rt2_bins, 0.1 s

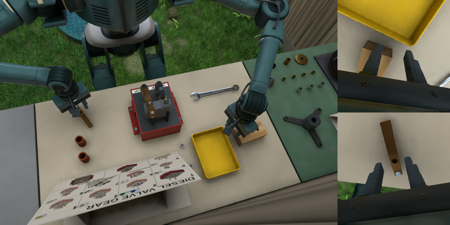R 290 -225 51, -1 -1 -100, 39 -92 0, 40. L 519 301 61, 0 -1 -100, -97 -24 0, 39. Base. Camera 754 -57 881, -40 17 -90, 28 96 5

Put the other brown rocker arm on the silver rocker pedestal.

0 128 128 123 128 128 129 163 128 128 128 128 128 128 164 128 128 128
